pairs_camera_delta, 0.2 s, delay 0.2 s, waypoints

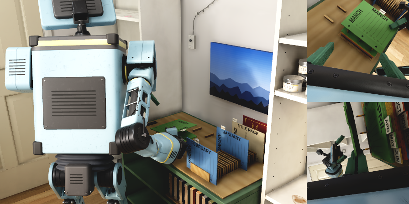R 71 150 1640, -16 -23 96, 11 96 25, 3. L -9 26 1796, 65 75 -9, -48 31 -82, 110. Base. Camera 817, -4 -94 -34

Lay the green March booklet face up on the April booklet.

R: position x=+1 y=+14 z=+7 rotation rx=-0.1 ry=+0.6 rz=-0.4 grip=-3 | L: position x=+0 y=+0 z=-1 rotation rx=+0.4 ry=-0.2 rz=+0.2 | base forward=+0 left=+0 turn_left=+0.0
